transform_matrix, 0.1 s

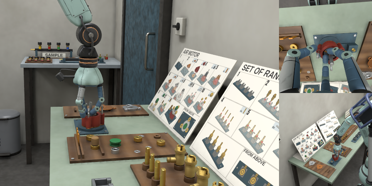R 351 14 61, 0 0 -100, 56 83 0, 25, tips 0 -34 147, 12 7 146, -12 7 147. Base. Camera 225 -1052 364, 27 94 -22, 96 -26 4
matrix: -0.829 0.559 0.003 0.351 0.559 0.829 0.000 0.014 -0.002 0.002 -1.000 0.061; gripper: 0.025; thumb: 0.000 -0.034 0.147; index: 0.012 0.007 0.146; middle: -0.012 0.007 0.147
base: 0.000 0.000 0.000

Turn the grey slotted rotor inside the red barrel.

matrix: -0.829 0.559 0.003 0.351 0.559 0.829 0.000 0.014 -0.002 0.002 -1.000 0.080; gripper: 0.028; thumb: 0.000 -0.030 0.146; index: 0.016 0.009 0.145; middle: -0.016 0.009 0.145
